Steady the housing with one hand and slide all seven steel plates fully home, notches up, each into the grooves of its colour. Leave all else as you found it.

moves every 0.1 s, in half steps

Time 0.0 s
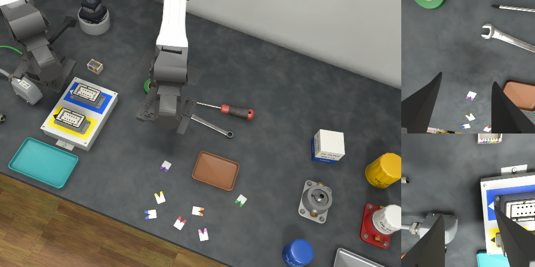C562 R425728410500600502594501465075 L503726381499600500594501466075

R500500500500500500476
R507500502494488495500 L501496491498498501500
R518500505486472488500 L502490479493496504500
R526498515477452480500 L508488451483492507500
R534490529469434476500 L519496421473488509500
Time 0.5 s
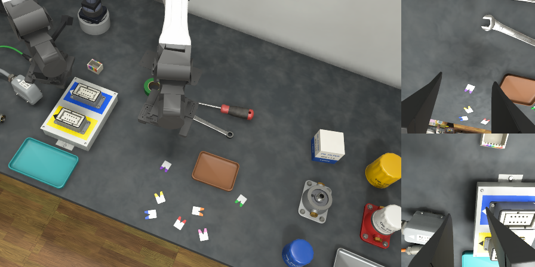C562 R428730411508599493599491488051 L504724375496600493595501469075

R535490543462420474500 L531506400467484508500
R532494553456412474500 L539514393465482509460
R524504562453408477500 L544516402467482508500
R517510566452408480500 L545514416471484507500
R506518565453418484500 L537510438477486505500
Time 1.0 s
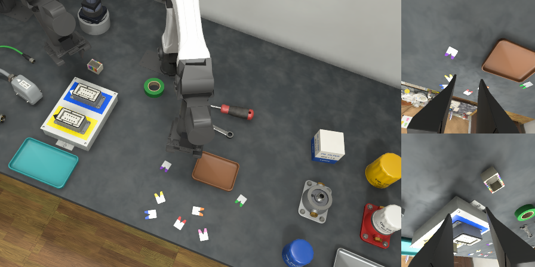C562 R434731425538589474576485563051 L514728354494594467598500482035

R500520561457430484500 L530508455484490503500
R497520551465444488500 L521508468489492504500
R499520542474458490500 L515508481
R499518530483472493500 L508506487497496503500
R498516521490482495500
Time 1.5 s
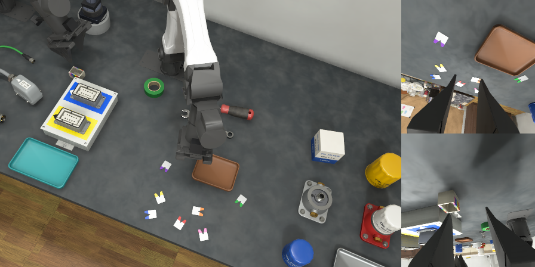C562 R433737434554579471548499588051 L518729349495592461599500487035

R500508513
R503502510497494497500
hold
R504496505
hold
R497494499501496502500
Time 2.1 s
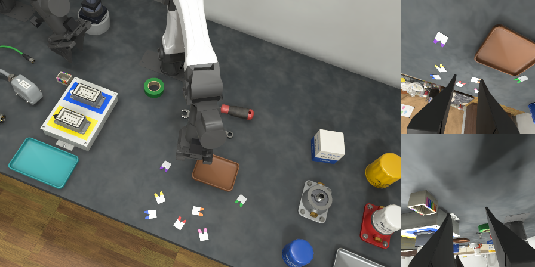C562 R432738435554579471546500589051 L518729350495592461599500487035

R490492488505494509500
R482480470509492514500
R480466443509492514500
R478468429508494512500
R476484430510496512500
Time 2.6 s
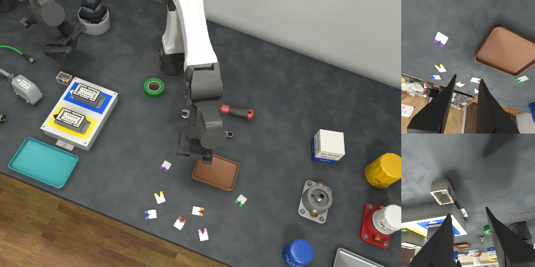C562 R428733426548585478542500591051 L518729350495592461599500487035

R477510448509498510500
R483532472508500506500
R489538493
R494532500
R495526504503498501500
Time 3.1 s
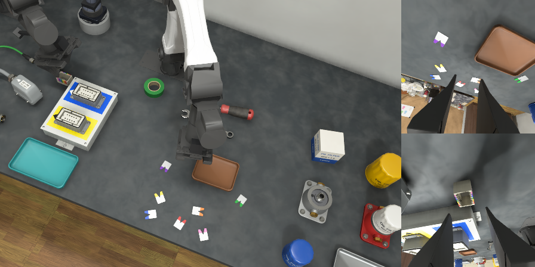C562 R424737419544588481542499591051 L518729349495592461599500487035

hold
hold
R496516501503500501492
R495528497503500503500
R496540493502500506500
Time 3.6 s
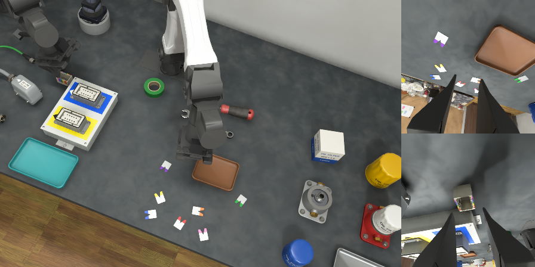C562 R424740419543588481542499591043 L518729349495592461599500487035

R496546493
R495544497501502504500
R494536500
R492530501
hold
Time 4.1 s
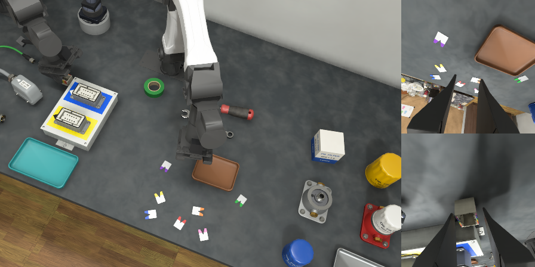C562 R424747419542589482542498591043 L518729349495592461599500487035

R493516498501500504500
hold
R495510497501502504460
R495506497499502503460
R494506495499502503461
